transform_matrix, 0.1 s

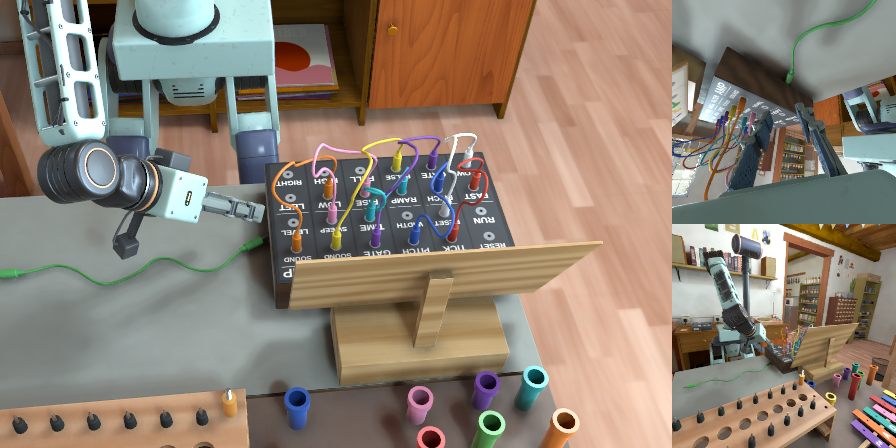R 457 89 110, -39 60 -70, -60 -74 -30, 42. Base. Camera 1192 105 933, -64 11 -76, 11 99 5
matrix: 0.700 -0.597 -0.391 0.457 -0.301 -0.744 0.597 0.089 -0.648 -0.300 -0.700 0.110; gripper: 0.042
base: 0.000 0.000 0.000

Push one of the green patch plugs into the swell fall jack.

matrix: 0.491 -0.765 -0.416 0.454 -0.402 -0.623 0.671 0.088 -0.773 -0.163 -0.614 0.084
